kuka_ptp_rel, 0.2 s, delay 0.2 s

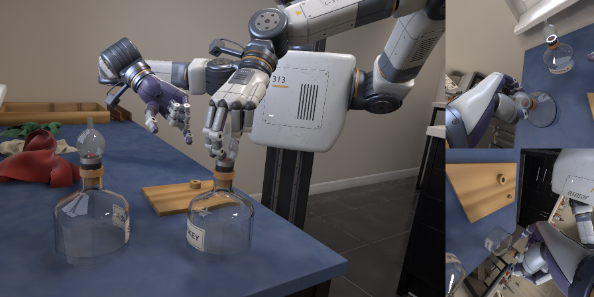R joints 70 87 -62 126 131 -57 -136, 434 -224 980, 72 49 -49, -68 65 -33, 44, tips 15 6 124, 15 87 126, 6 43 74, -10 40 66, -21 39 60. L joints 129 6 -116 100 88 -55 81, 518 -88 988, 0 0 -100, -96 27 0, 35, tips 15 -21 124, 24 -71 125, 6 -72 125, -10 -41 60, -21 -40 54. Torso joints 586. Base. Camera 1057 40 1126, -94 -23 -25, -26 96 7

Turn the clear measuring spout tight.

R: PTP_REL {A1 0.13, A2 -0.13, A3 0.09, A4 0.03, A5 -0.12, A6 -0.08, A7 0.32}
R: GRIP(44.4)
L: PTP_REL {A1 -1.73, A2 1.65, A3 1.24, A4 -0.81, A5 2.80, A6 1.94, A7 -9.60}
L: GRIP(19.8)
L: SET_ring({ring_x 0.0, ring_y -0.8, ring_z -1.3})
L: SET_little({little_x -0.3, little_y -0.8, little_z -1.8})
